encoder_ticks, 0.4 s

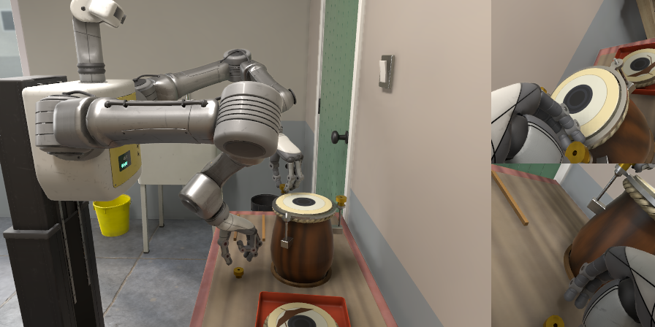R joints 91 40 -110 133 -152 64 -73, 423 -60 76, 0 0 -100, 88 47 0, 39, tips 14 23 134, 26 78 135, 7 79 135, -11 44 71. L joints 96 60 -94 113 -103 40 -142, 549 70 237, 0 0 -100, -72 69 0, 21, tips 15 -32 134, 26 -68 135, 7 -70 134, -11 -47 60. Torso joints 696. Base. Camera 481 -928 595, -4 96 -28, 100 4 -1
3081,2504,799,3565,316,2780,1219,39,14,23,134,26,78,135,7,79,135,-11,44,71,3137,2735,976,3332,877,2502,431,21,15,-32,134,26,-68,135,7,-70,134,-11,-47,60,696,0,0,2048

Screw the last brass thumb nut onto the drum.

3070,2499,796,3557,305,2781,1219,37,14,25,134,26,76,135,7,77,135,-11,44,71,3137,2736,976,3332,878,2502,430,6,16,-41,132,25,-62,133,7,-67,134,-11,-47,60,696,0,0,2048
